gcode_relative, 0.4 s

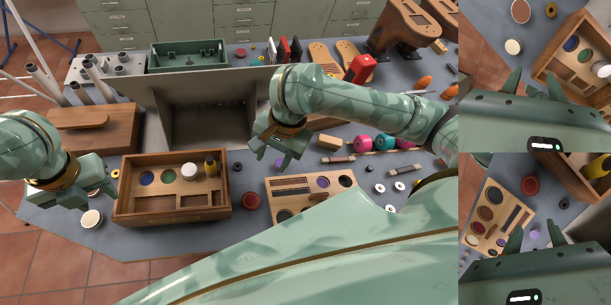R 306 -225 107, -7 9 -99, 84 54 -2, 49. L 373 158 123, -2 1 -100, 2 -100 -1, 51. Base. Head -25 60. Camera 122 -29 570, 46 -21 -86, -42 -91 0

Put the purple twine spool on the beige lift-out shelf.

T1 G91 G1 X21.0 Y-57.1 Z-28.1 A4.8 B1.6 C8.3 S48.7
